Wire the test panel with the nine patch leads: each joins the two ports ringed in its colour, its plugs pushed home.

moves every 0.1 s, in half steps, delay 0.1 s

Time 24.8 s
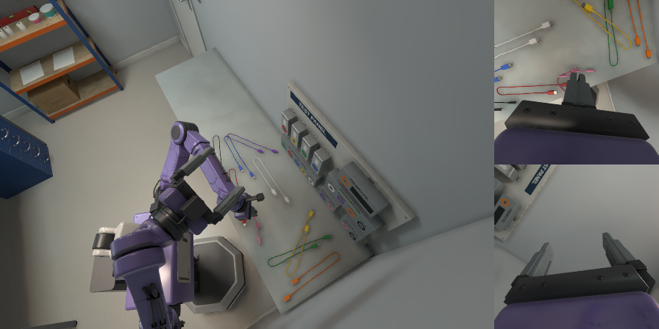C563 R479611304563516576451432555094e428675225 L480754321531595499497499400003e416700391

L473598598501500515500
L475598598503500514500
L479598598503500514500
L481596598503500514500
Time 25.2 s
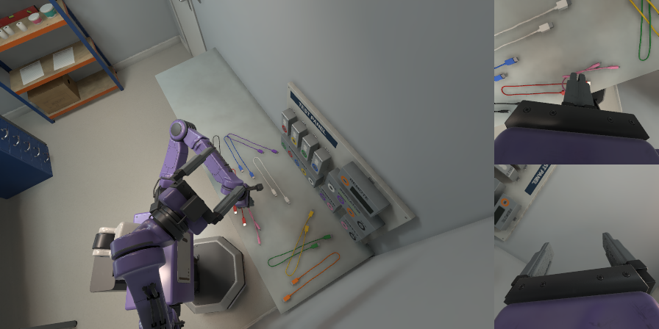C563 R479611304563516576451432555094e428675225 L475771338523597498497499400003e408713402

L485592596503500514500
L488588593503498514500
L491580588503498514500
L493574583501498515500
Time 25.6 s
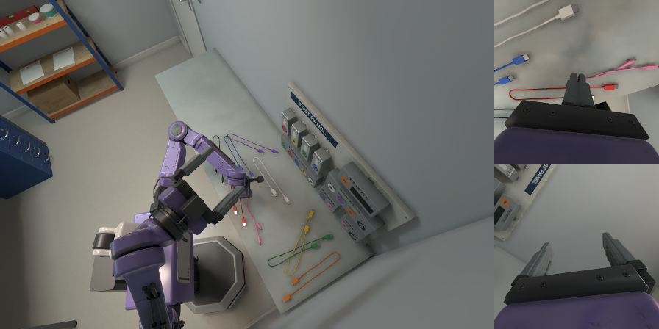C563 R479611305563516576451432555094e428675225 L472788354515599499497499400003e400725409

L495562572501500515500
L498552560503500514500
L499540545503500514500
L500528532502500512500
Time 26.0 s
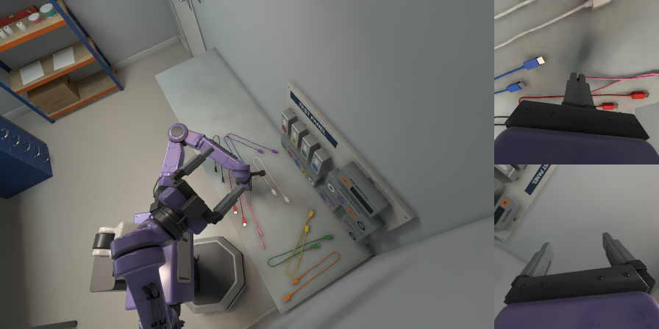C563 R479611305563516576451432555094e428675225 L471799367506600499497499400003e397731410

L500516519
hold
hold
hold
